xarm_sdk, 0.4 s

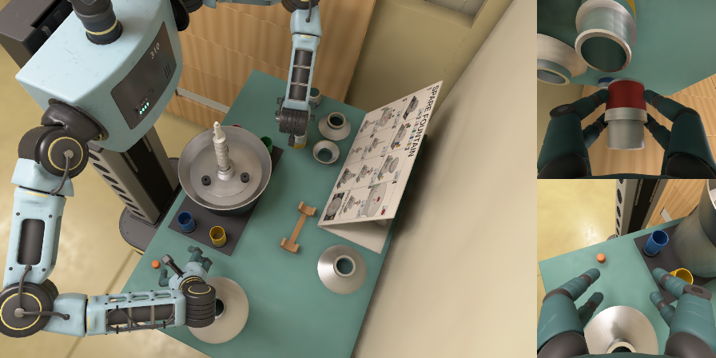R 296 -278 110, -52 34 -79, 40 91 13, 67, tips 19 -42 131, 19 41 131, -19 41 131, -19 -42 131. L 364 285 96, -19 66 -73, -96 -28 0, 41, tips 18 28 130, 19 -29 131, -19 -29 131, -19 28 130. Base. Camera 570 -399 1143, -16 38 -91, 91 42 1
right.set_servo_cartesian([295.8, -278.0, 110.3, 170.7, -37.1, 162.0])
right.set_gripper_position(512)
right.move_thumb(18.8, -42.1, 131.0)
right.move_index(18.6, 41.4, 130.9)
right.move_middle(-18.6, 41.4, 131.1)
right.move_ring(-18.6, -41.6, 130.9)
left.set_servo_cartesian([363.6, 285.5, 96.0, -179.9, 43.4, -73.7])
left.set_gripper_position(308)
left.move_thumb(18.5, 27.6, 130.1)
left.move_index(18.6, -29.1, 130.5)
left.move_middle(-18.6, -28.7, 130.7)
left.move_ring(-18.6, 27.5, 130.5)
base.move(0.0, 0.0, 0.0)

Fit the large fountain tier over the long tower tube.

right.set_servo_cartesian([320.8, -287.5, 110.6, 162.4, -21.2, 170.7])
right.set_gripper_position(518)
right.move_thumb(19.1, -42.2, 130.8)
right.move_index(18.6, 42.0, 130.7)
right.move_middle(-18.6, 42.0, 131.0)
right.move_ring(-18.6, -42.5, 130.8)
left.set_servo_cartesian([294.4, 251.3, 171.5, -180.3, 44.1, -54.2])
left.set_gripper_position(195)
left.move_thumb(18.2, 7.8, 123.8)
left.move_index(18.6, 3.5, 117.9)
left.move_middle(-18.6, 3.6, 118.1)
left.move_ring(-18.6, -3.3, 118.5)
base.move(-0.1, -0.1, 0.0)
